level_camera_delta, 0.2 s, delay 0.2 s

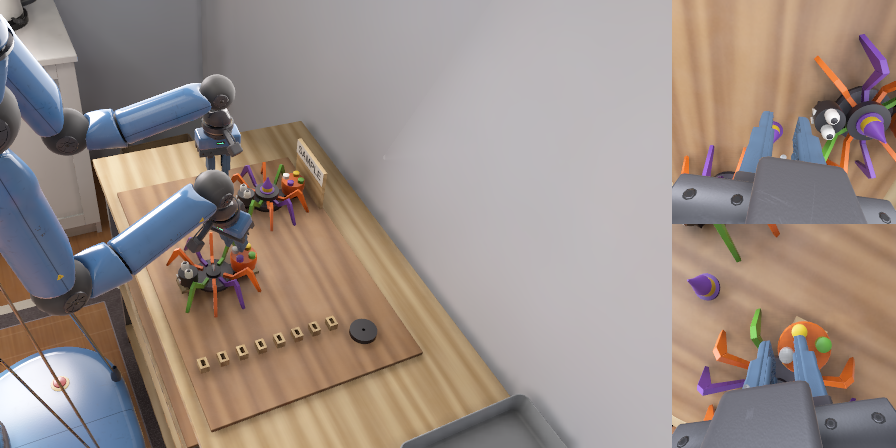R -99 1034 1039, 16 93 33, 90 -1 -43, 21. L -164 1007 1235, 0 100 0, 93 0 37, 23. Camera 1119, 8 67 73, 99 -12 0

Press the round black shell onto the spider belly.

R536483480498513502500 L500500500
